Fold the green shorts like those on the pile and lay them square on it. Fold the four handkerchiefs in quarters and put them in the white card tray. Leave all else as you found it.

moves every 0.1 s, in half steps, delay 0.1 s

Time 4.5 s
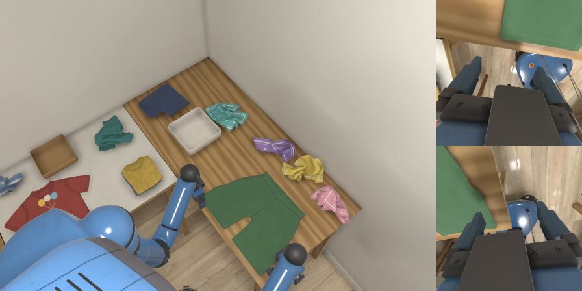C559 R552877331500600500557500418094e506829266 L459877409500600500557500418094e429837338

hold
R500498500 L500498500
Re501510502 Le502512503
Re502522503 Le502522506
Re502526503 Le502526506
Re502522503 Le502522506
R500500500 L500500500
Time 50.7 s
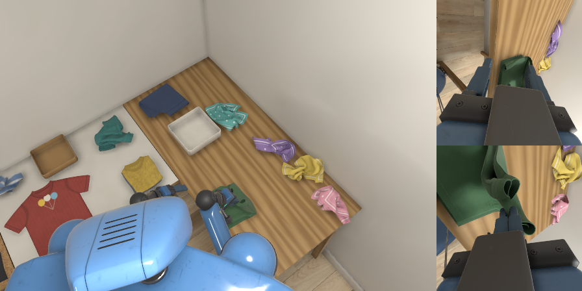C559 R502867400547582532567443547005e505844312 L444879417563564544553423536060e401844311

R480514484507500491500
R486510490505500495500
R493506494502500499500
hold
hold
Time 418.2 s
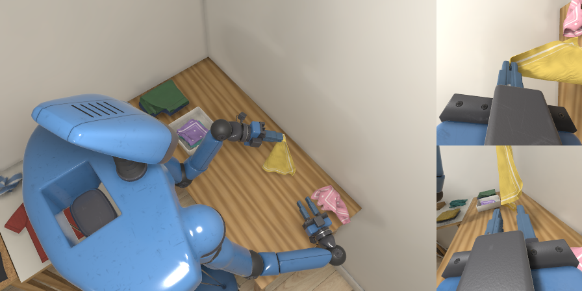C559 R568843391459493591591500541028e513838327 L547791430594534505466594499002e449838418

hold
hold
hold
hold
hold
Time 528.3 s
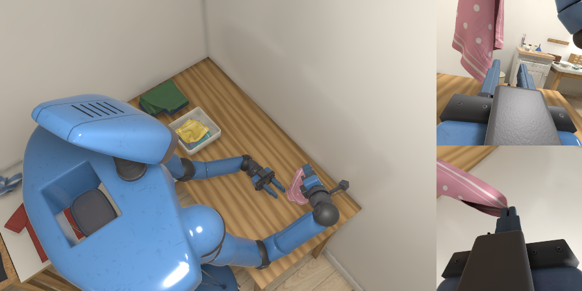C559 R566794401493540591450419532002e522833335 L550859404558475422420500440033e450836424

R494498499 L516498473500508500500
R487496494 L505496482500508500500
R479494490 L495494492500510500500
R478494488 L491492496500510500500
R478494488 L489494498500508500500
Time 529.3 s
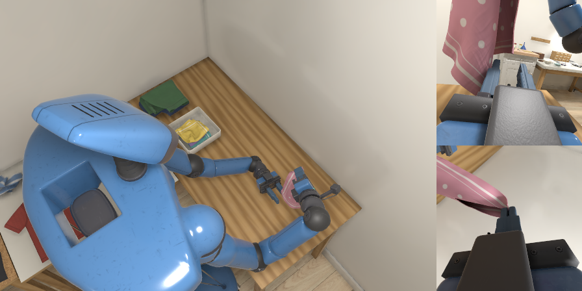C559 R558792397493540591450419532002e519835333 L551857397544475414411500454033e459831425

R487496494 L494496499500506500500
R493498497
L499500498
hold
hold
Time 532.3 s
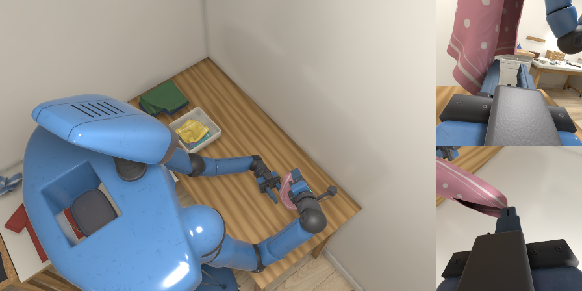C559 R555791395492540591450419532002e518835332 L550856396540475412409500458033e460831425

L498486504
L496482505
L494478506
L495474508
L497474507
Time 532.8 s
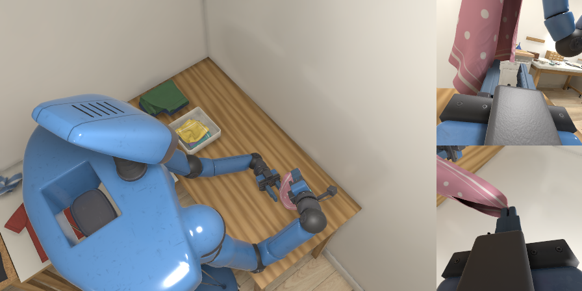C559 R555791395492540591450419532002e518835332 L549852397540475412409500458033e457833425

L496478505
L496482505
L498486504
hold
L498498501
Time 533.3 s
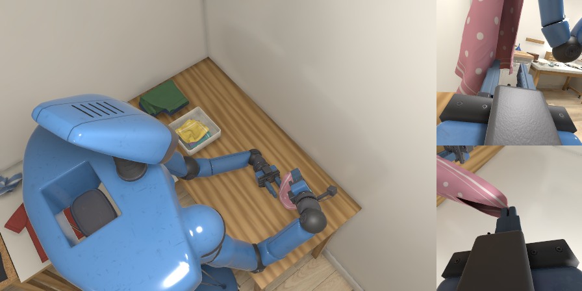C559 R555791395492540591450419532002e518835332 L548846399541475412409500458033e454835424

hold
hold
hold
hold
hold
hold
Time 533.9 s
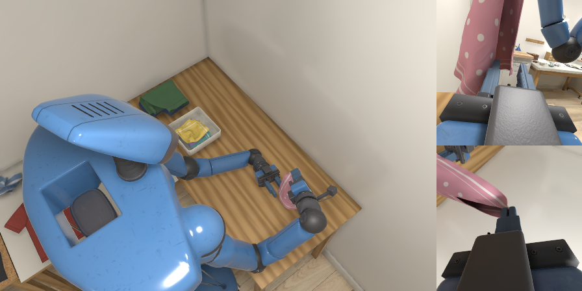C559 R555791395492540591450419532002e518835332 L548846399541475412409500458033e453835424

hold
hold
hold
hold
hold
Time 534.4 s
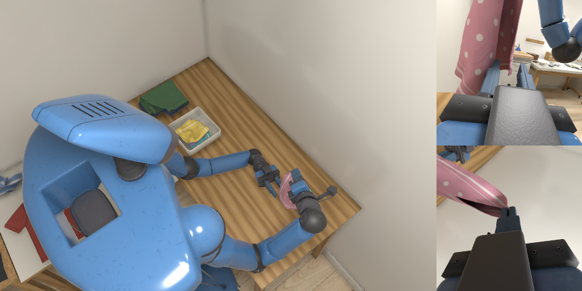C559 R555791395492540591450419532002e518835332 L548846399540475412409500458033e453835424

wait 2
L500498496500500500467
L499496491
L499496491
L500496493
hold
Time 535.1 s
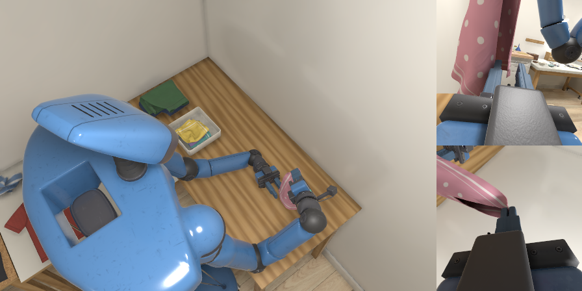C559 R555791395492540591450419532002e518835332 L548846397540475412409500458020e453835424

hold
hold
hold
hold
hold
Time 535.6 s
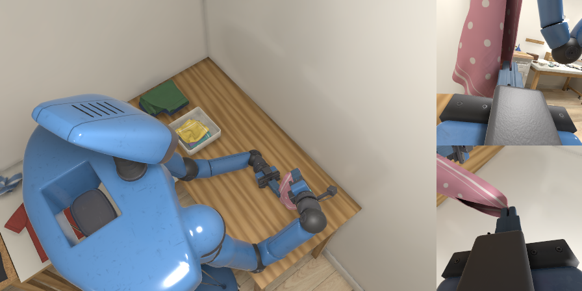C559 R555791395492540591450419532002e518835332 L548846397541475412409500458002e453835423

hold
hold
hold
hold
hold
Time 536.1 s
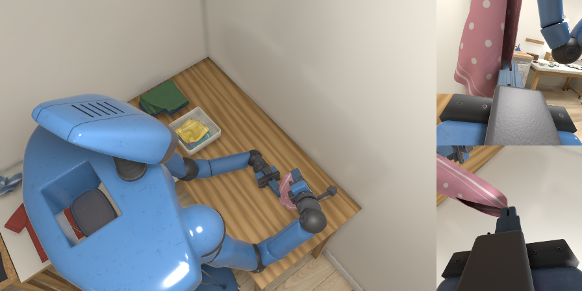C559 R555791395492540591450419532002e518835332 L548845397540475412409500458002e453835423

hold
hold
hold
hold
hold
R502502492499502503500 L497498499504498500500
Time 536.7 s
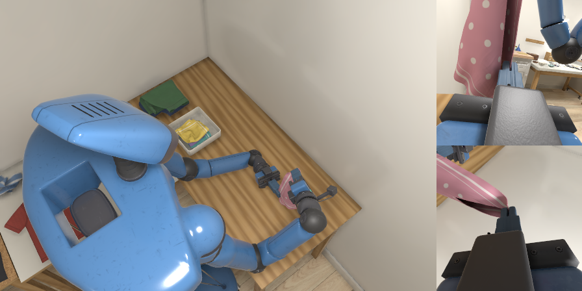C559 R555791395492540591450419532002e518835332 L548845397540475412409500458002e453835423

R503504482499506506500 L493496500512496500500
R505508471501510509500 L487494499519492500500
R505510463500512512500 L483492496523490502500
R506512461500514514500 L483490496523488502500
R506512461500514512500 L485492498524488501500
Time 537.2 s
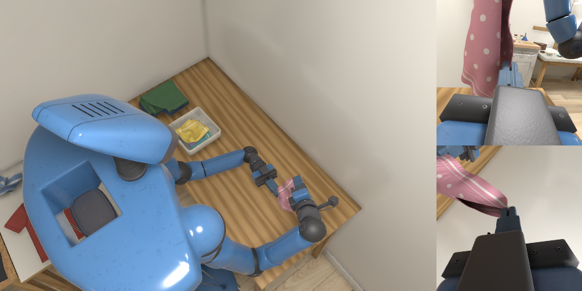C559 R556793388497540592459416535002e516837329 L545844397546489412412506453002e445839421

R507512462500512512500 L485492498524490501500
R508514464500512514500 L486492497524490501500
R508516464500514514500 L486494497524490501500
R507516462499514513500 L486492497524490501500
R505514463500514512500 L486492497523488502500
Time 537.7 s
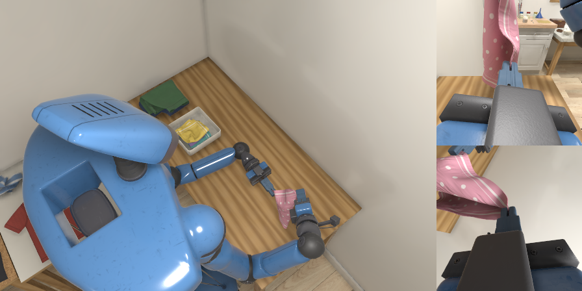C559 R559798378504540592476411540002e511839324 L541842396555510417417517447002e435842417

R505514463500514512500 L486492497523488502500
R505516463499512513500 L487490494524490501500
R505520463500512514500 L489490493524490501500
R505522466501514513500 L490492495524490501500
R503522467500514512500 L490492495524490501500
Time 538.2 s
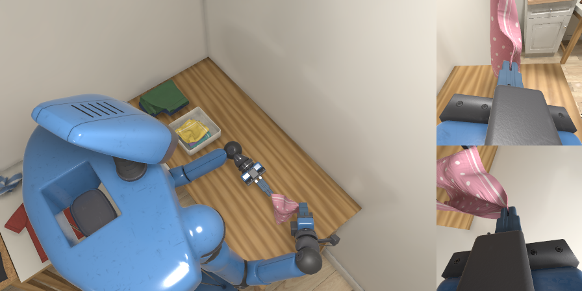C559 R560802368510541591492409541002e505841320 L538840395563529428423529443002e427844414

R503522467499514513500 L489488493524488501500
R503522467499514513500 L489488493524488501500
R503524467500512514500 L490490492524490501500
R501528468500512514500 L491490489524490501500
R501528468500514512500 L491490489524490501500
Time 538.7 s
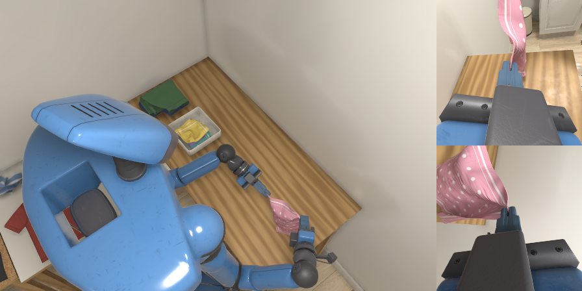C559 R561809358517542589509409541002e499842318 L535837393570545445428542444002e423844412

R500528469500514512500 L492490491524488501500
R501530471499514513500 L494488490524488501500
R499530472500514514500 L492488488523490502500
R499530472500514514500 L492488488524490504500
R499532472500512512500 L494490487525490503500
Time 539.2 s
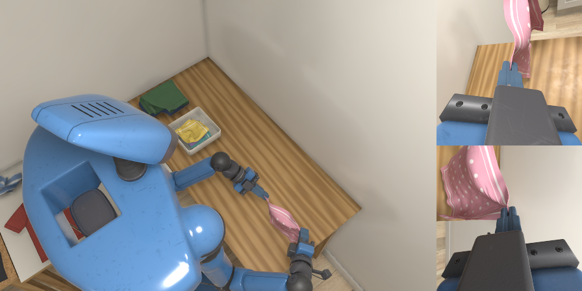C559 R561818350523545586526412539002e491844319 L533834390574557464433553448002e422845410

R500532474500512512500 L496490486524490501500
R498532475499514513500 L495488484524488501500
R496532474499514513500 L495488484524488501500
R496532474499512513500 L496488486524490501500
R497526481500510512500 L496490490520492502500
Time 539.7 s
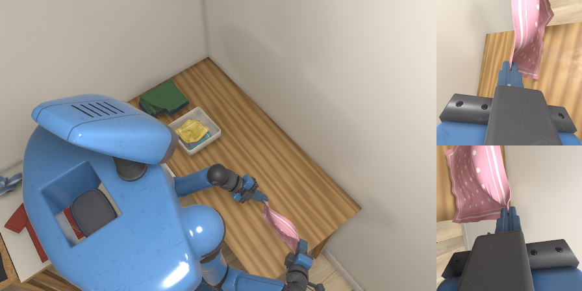C559 R560827343528548583541416535002e485845320 L531831386575564487438564455002e426844407

R499518487500508507500 L497492492513494501500
R498510494499504503500 L500496496507496500500
hold
hold
R500498500
